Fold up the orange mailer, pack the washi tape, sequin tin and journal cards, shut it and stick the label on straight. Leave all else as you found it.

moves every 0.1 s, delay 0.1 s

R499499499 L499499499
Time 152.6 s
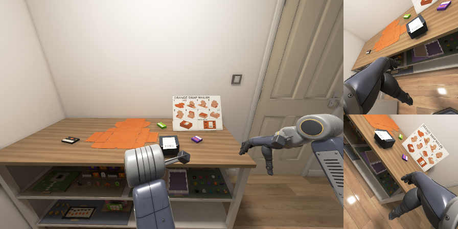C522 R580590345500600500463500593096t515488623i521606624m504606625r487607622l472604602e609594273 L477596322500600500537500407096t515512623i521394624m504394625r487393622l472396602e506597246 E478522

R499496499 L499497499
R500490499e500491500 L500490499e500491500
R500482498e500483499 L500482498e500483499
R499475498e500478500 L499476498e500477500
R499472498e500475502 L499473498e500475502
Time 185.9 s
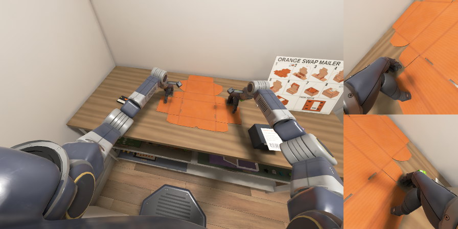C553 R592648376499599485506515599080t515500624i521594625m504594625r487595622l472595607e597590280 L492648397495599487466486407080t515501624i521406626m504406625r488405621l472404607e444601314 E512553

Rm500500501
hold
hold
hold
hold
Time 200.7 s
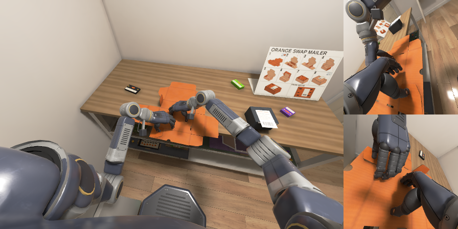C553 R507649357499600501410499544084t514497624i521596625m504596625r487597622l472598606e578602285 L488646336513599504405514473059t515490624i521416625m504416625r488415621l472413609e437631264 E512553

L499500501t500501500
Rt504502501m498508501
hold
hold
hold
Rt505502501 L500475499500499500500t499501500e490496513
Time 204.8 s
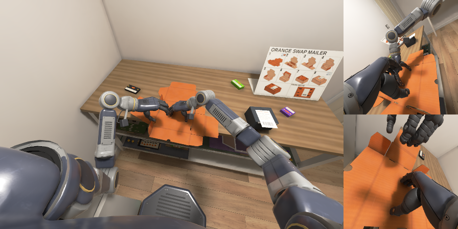C553 R507649357499600501410499544084t516498625i521596625m504597626r487597622l472598606e577602285 L486622339532594510410533471059t515490625i521415625m504416625r488415621l472413609e433630270 E512553

hold
hold
R510494499495502499500t502501500i500501500m499507500r500501500 L520509499t500503500i500498500m500498500r500498500l500499500e502502497
R523479501492505500500t502500500i500502500m499508500r500502500l500501499 L538518498t500511500i500490500m500490500r500490500l500493498
R539477507489512503500t499497500m500501499 L532522497500499500500t500510500l500494499
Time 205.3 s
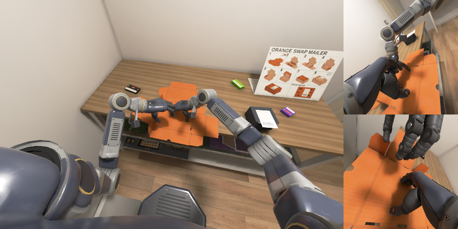C553 R512645356499600496412501547087t517498624i521597625m503604626r487598622l472598606e580600285 L495626338531595510411532469066t515494625i521412625m504412625r488412621l472411608e435630268 E512553

R551486509485519505500t498497500m501496500 L516522497
R556492511483521505500m501495500l500499501e515488498 L507523497l500499500
R555493512484521505500m501496500 L503524498l500498499
R552495511484522506500m500498500l500499501 L501525499
R547497507485522508500l500501500 L501522499
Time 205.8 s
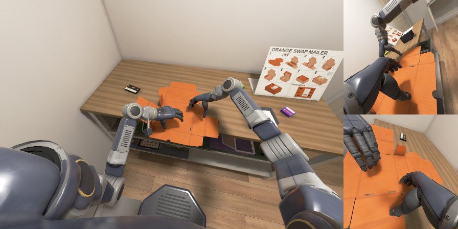C553 R540640361481594471435510575088t516495624i521598625m504599625r487599622l472597606e587596284 L499639337531595511411533468080t515501625i521406625m504406625r488405621l473406607e439632260 E512553

R538500499487522512500 L501513499
R529502491489522514500
R524504488490522515500
R522504489491522515500e511516475
R521504489490523515500
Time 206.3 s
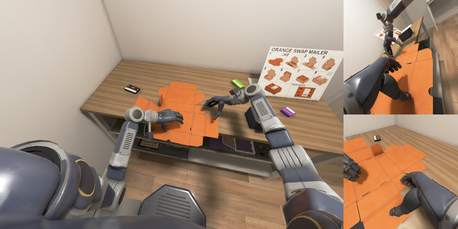C553 R555640358445577468467516593088t515495624i521598625m504599625r487599622l472597606e593602273 L499643337531595511411533468080t515501625i521406625m504406625r488405621l473407608e440632259 E512553

R520503490491521514500
R512501494495513509500
R503500497498504503500 L499500499
R499499499
hold
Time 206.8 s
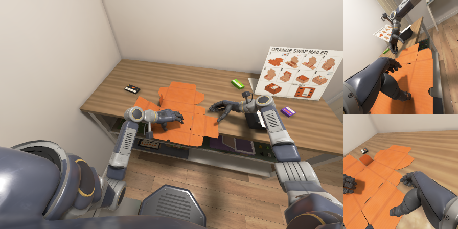C553 R560641356429565474484521597088t515495624i521598625m504599625r487599622l472597606e594607266 L499643337531595511411533468080t515501625i521406625m504406625r488405621l473407608e440632259 E512553

R500499499500500500500
hold
R499500499 L500499498
hold
hold
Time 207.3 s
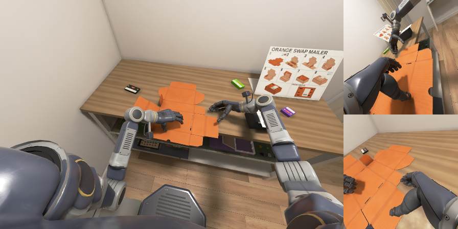C553 R560641356429565474484521597088t515495624i521598625m504599625r487599622l472597606e594607266 L499642337531595511411533468080t515501625i521406625m504406625r488405621l473407608e440632258 E512553

hold
L499505499
L499510499
L499512499
L499511499
L499512499500501500500
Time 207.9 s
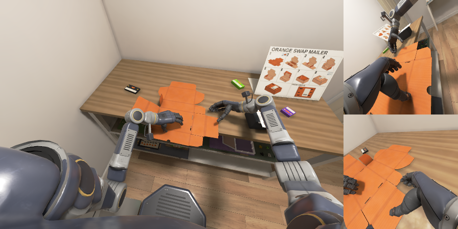C553 R560641356429565474484521597088t515495624i521598625m504599625r487599622l472597606e594607267 L499646337531595511411533468080t515501625i521406625m504406625r488405621l473407608e441632256 E512553

R498499500 L499512499
R491499501
R484499502 L499502499
R481500503
R482499503 L500500500500498500500t500501499
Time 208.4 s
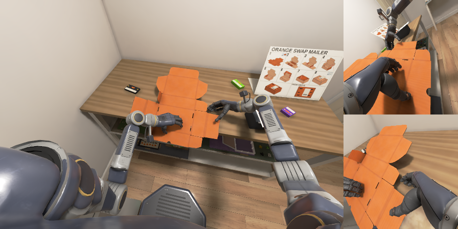C553 R555641357429565474484521597088t515495624i521598625m504599625r487599622l472597606e593607268 L499650337531595511411532469079t515500625i521406625m504406625r488405621l473407608e442633256 E512553

R487499502 L499500504498487503500
R492499501 L498499508496477507500
R495500500i500500501 L499498509495477508500
R496499500 L499499508494482509500
R495500501 L498501508492484509500
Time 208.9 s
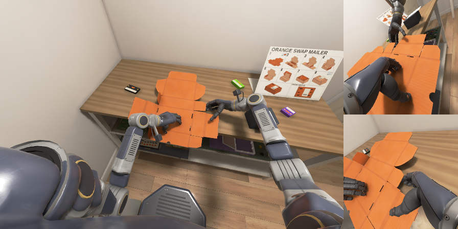C553 R550641358429565474484521597089t515495624i521599625m504599625r487599622l472597606e591608269 L498650341518598511421521443081t515502624i521406625m505406625r488405621l473407608e442633255 E512553

R495500502 L497502509492484510500t499499501m498500501
R495499502 L496503509491485510500
R494498502501500499500 L496504507492486509500t499498501m498501501
R488493503503498494500i501499500 L496505504495490506500t499497500m498501501
R481488503504495488500e503489510 Lt499496500
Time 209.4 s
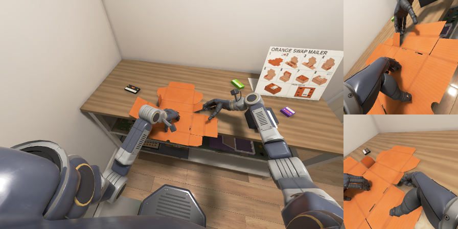C553 R548641360430567475485520597088t515495624i521599626m504599625r487599622l472597606e591607270 L497649344500600501437501422081t515502624i521406625m505405625r488405621l473407608e439631267 E512553

R476488504505493485500 Lt500499500
R474493505506493484500
R473498506507493483500
R474502506507493482500 Lt501501500
R476507505507493482500i500501499 Lm498501502
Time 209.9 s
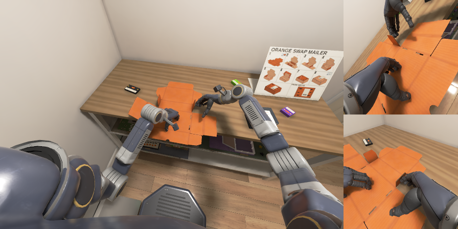C553 R536638363456586476478516596088t515495624i521597626m504599625r487599622l472597606e589601278 L497649345500600501439501421079t515500624i521406625m504405625r488405621l473406608e440631267 E512553

R478512503508493482500 Lt501501500
R481516502509494482500 L497505499497500501500t500501500
R484518502508494483500i500501500e492495510
R491512501505496489500i500501500
R497504500
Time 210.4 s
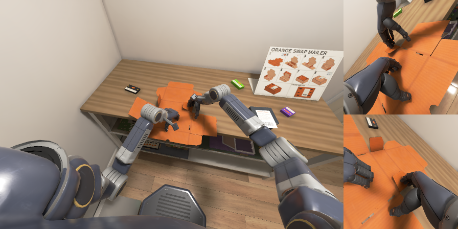C553 R527646365489598486471510595088t515495624i521598625m504598625r487599622l472597606e586598283 L497649345500600501438501421080t515501624i521406625m504405626r488405621l473406607e440631267 E512553

hold
hold
R500500500 Lm498502500
R500496500t500505500i500494500m500496500r500497500l500496502 L497504500498501501500t500502500i500498500m497499500r500498500l500497499
R500476500t500513500i500486500m500488500r500489500l500489503 L497495505498506501500
